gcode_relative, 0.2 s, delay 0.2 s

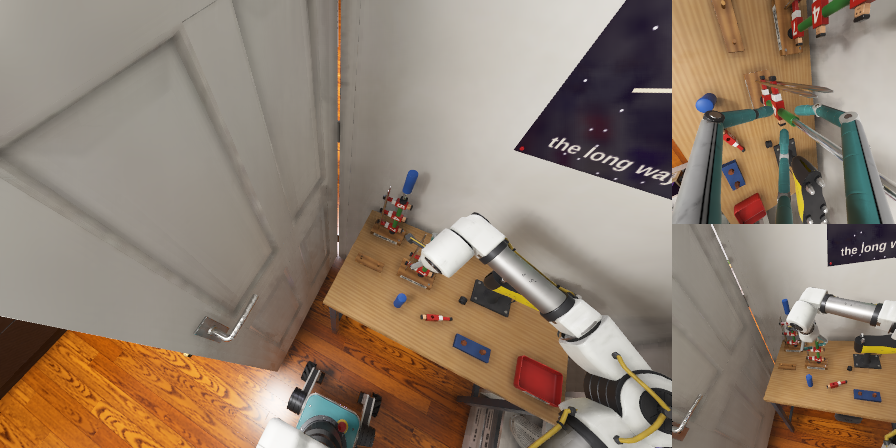R 643 -110 203, 42 -7 -90, 65 -68 35, 37, tips 0 -25 199, 22 13 200, -21 13 199. Base. Camera 215 21 984, 46 21 -86, 40 -91 -1

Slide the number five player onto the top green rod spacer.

G91 G1 X-32.8 Y-12.9 Z-17.0 A0.7 B3.2 C-0.1 S40.4
